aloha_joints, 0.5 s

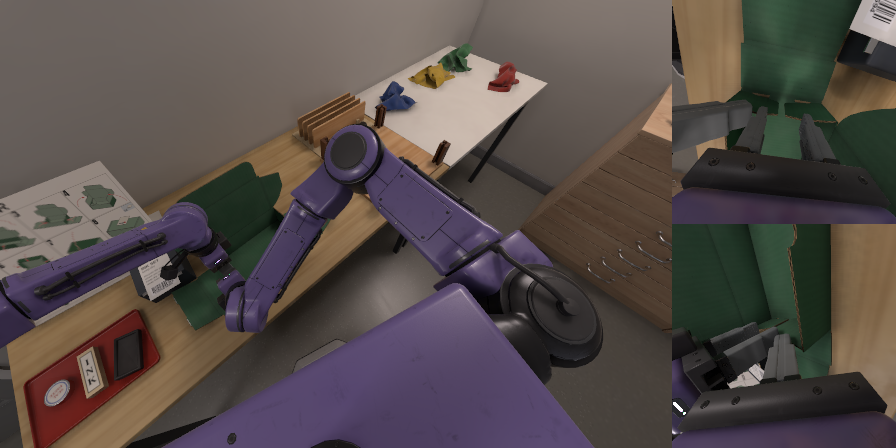R joints 96 -5 55 107 -122 -82 53, 423 113 80, 68 22 -70, -66 -21 -72, 0. L joints 90 37 71 102 -70 -85 18, 478 124 78, 1 1 -100, 95 30 1, 46. Torso joints 773. Base. Camera 112 -30 695, 48 -24 -84, -45 -89 0
[1.563, 0.644, 1.238, 1.772, -1.229, -1.478, 0.308, 0.49, 1.673, -0.089, 0.965, 1.871, -2.127, -1.424, 0.926, 0.00, 0.773, 0.000, 0.000, 0.000]

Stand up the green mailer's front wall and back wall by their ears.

[1.550, 0.641, 1.230, 1.772, -1.245, -1.456, 0.305, 0.40, 1.707, -0.070, 0.984, 1.907, -2.089, -1.424, 0.912, 0.00, 0.773, 0.000, 0.000, 0.000]
